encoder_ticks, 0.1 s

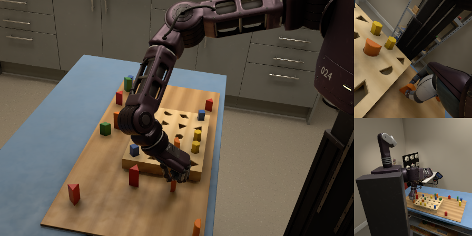R joints 77 27 -116 74 124 -72 -123, 411 -106 43, 0 0 -100, -92 39 0, 5, tips 12 26 104, 13 51 105, 5 37 62, -8 34 56, -18 32 50. Torso joints 777. Base. Camera 676 475 675, -33 -75 -58, -93 35 8
2921,2356,723,2889,3458,1231,643,5,12,26,104,13,51,105,5,37,62,-8,34,56,-18,32,50,777,0,0,2048

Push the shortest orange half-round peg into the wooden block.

2921,2356,723,2890,3458,1231,643,0,12,30,104,13,46,105,5,37,62,-8,34,56,-17,32,50,777,0,0,2048
